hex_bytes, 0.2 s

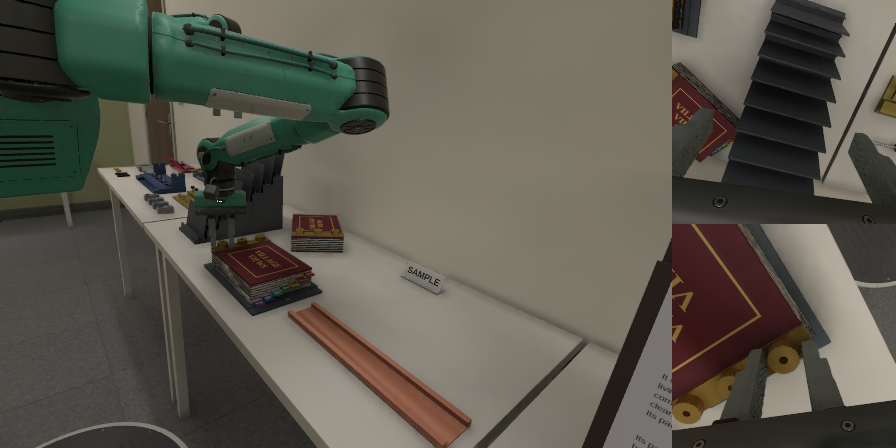R -255 321 800, 0 100 0, -96 0 -28, 29. L -311 32 1066, 0 100 0, -71 0 71, 110. Base. Camera 395, 2 31 95, 100 -6 0

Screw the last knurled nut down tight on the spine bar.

80B7FF8087FD7FF7F5FF6800800800800800800000800800800
